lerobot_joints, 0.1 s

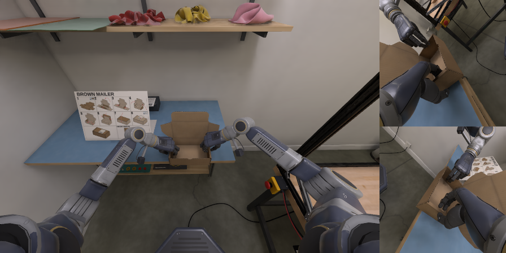R joints 46 61 -82 86 85 -65 -61, 502 -108 874, 19 -1 -98, 1 100 0, 12, tips 16 37 122, 23 64 124, 6 64 124, -10 41 65, -21 40 58. L joints 45 41 -66 85 68 -73 -72, 506 110 836, 25 -3 -97, -2 100 -3, 27, tips 15 -29 124, 23 -72 124, 7 -71 125, -10 -41 59, -22 -40 54. Torso joints 575. Base. Head 0 45. Camera 113 0 1439, 71 0 -71, 0 -100 0
{"right_j1.pos": 46.3, "right_j2.pos": 60.8, "right_j3.pos": -82.5, "right_j4.pos": 86.2, "right_j5.pos": 85.2, "right_j6.pos": -65.2, "right_j7.pos": -61.2, "right_grip.pos": 13, "right_thumb_x.pos": 15.9, "right_thumb_y.pos": 36.5, "right_thumb_z.pos": 121.7, "right_index_x.pos": 23.1, "right_index_y.pos": 63.7, "right_index_z.pos": 124.4, "right_middle_x.pos": 6.4, "right_middle_y.pos": 64.0, "right_middle_z.pos": 123.6, "right_ring_x.pos": -9.6, "right_ring_y.pos": 40.7, "right_ring_z.pos": 64.6, "right_little_x.pos": -21.1, "right_little_y.pos": 39.7, "right_little_z.pos": 58.3, "left_j1.pos": 44.7, "left_j2.pos": 41.0, "left_j3.pos": -66.1, "left_j4.pos": 84.5, "left_j5.pos": 68.4, "left_j6.pos": -73.2, "left_j7.pos": -72.0, "left_grip.pos": 28, "left_thumb_x.pos": 15.1, "left_thumb_y.pos": -29.1, "left_thumb_z.pos": 123.6, "left_index_x.pos": 23.1, "left_index_y.pos": -72.0, "left_index_z.pos": 124.3, "left_middle_x.pos": 6.6, "left_middle_y.pos": -71.0, "left_middle_z.pos": 125.0, "left_ring_x.pos": -9.8, "left_ring_y.pos": -40.9, "left_ring_z.pos": 59.3, "left_little_x.pos": -22.0, "left_little_y.pos": -39.5, "left_little_z.pos": 53.7, "t1.pos": 575.3, "forward.pos": 0.0, "left.pos": 0.0, "turn_left.pos": 0.0, "pan.pos": -0.1, "tilt.pos": 45.1}

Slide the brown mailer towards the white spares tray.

{"right_j1.pos": 46.2, "right_j2.pos": 57.8, "right_j3.pos": -83.9, "right_j4.pos": 83.9, "right_j5.pos": 83.5, "right_j6.pos": -63.2, "right_j7.pos": -63.9, "right_grip.pos": 21, "right_thumb_x.pos": 14.9, "right_thumb_y.pos": 24.5, "right_thumb_z.pos": 124.7, "right_index_x.pos": 24.0, "right_index_y.pos": 68.7, "right_index_z.pos": 125.4, "right_middle_x.pos": 6.3, "right_middle_y.pos": 68.0, "right_middle_z.pos": 125.6, "right_ring_x.pos": -9.6, "right_ring_y.pos": 40.7, "right_ring_z.pos": 66.6, "right_little_x.pos": -21.1, "right_little_y.pos": 38.7, "right_little_z.pos": 59.3, "left_j1.pos": 43.5, "left_j2.pos": 41.7, "left_j3.pos": -66.3, "left_j4.pos": 83.4, "left_j5.pos": 68.3, "left_j6.pos": -73.7, "left_j7.pos": -71.6, "left_grip.pos": 29, "left_thumb_x.pos": 15.3, "left_thumb_y.pos": -25.9, "left_thumb_z.pos": 123.9, "left_index_x.pos": 24.1, "left_index_y.pos": -68.0, "left_index_z.pos": 125.3, "left_middle_x.pos": 6.6, "left_middle_y.pos": -67.9, "left_middle_z.pos": 124.8, "left_ring_x.pos": -9.8, "left_ring_y.pos": -40.9, "left_ring_z.pos": 67.3, "left_little_x.pos": -22.0, "left_little_y.pos": -40.5, "left_little_z.pos": 57.6, "t1.pos": 575.0, "forward.pos": -0.1, "left.pos": 0.0, "turn_left.pos": 0.0, "pan.pos": -0.2, "tilt.pos": 45.0}
